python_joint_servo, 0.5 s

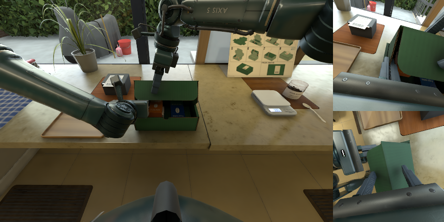R joints 115 9 -106 70 -54 75 -34, 512 37 1103, 0 27 -96, 100 0 0, 69. L joints 119 27 -130 130 -151 76 123, 498 111 1031, 88 0 -47, 0 -100 -1, 2. Torso joints 401. Base. Head 0 42. Camera 113 0 1336, 74 0 -67, 0 -100 0
right.servo_j([2.015, 0.161, -1.857, 1.221, -0.939, 1.310, -0.601])
right.gripper.move(0.069)
left.servo_j([2.073, 0.470, -2.274, 2.271, -2.627, 1.330, 2.144])
left.gripper.move(0.002)
torso.move(0.401)
base.move(0.000, 0.000, 0.000)
head.move(-0.001, 0.731)

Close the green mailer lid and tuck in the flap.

right.servo_j([1.979, 0.137, -1.916, 1.183, -0.999, 1.204, -0.647])
left.servo_j([2.074, 0.471, -2.272, 2.270, -2.625, 1.328, 2.141])
left.gripper.move(0.000)
